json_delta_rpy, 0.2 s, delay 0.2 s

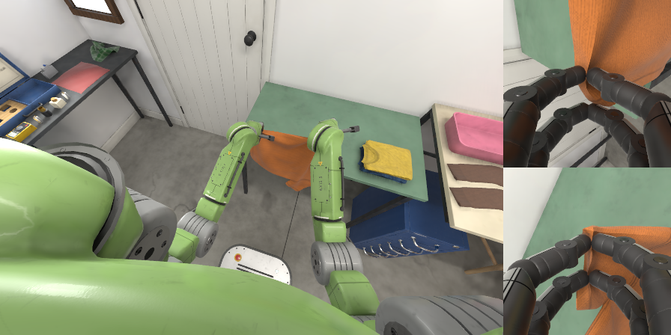R 643 -121 1006, 77 -19 -61, -62 -48 -62, 0, tips 18 -3 147, 18 12 147, -18 8 147, -18 -5 147. L 612 162 932, 72 1 -70, -70 -1 -72, 0, tips 18 7 146, 18 -8 148, -18 -3 146, -18 6 146. Base. Camera 96 20 1565, 46 15 -87, 30 -95 0

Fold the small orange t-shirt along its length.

{"right": {"position": {"x": 17.8, "y": -0.4, "z": -19.6}, "rotation": {"roll": 1.3, "pitch": 1.5, "yaw": 2.0}}, "left": {"position": {"x": 9.2, "y": -0.1, "z": -14.8}, "rotation": {"roll": -0.4, "pitch": 0.9, "yaw": 0.0}}}
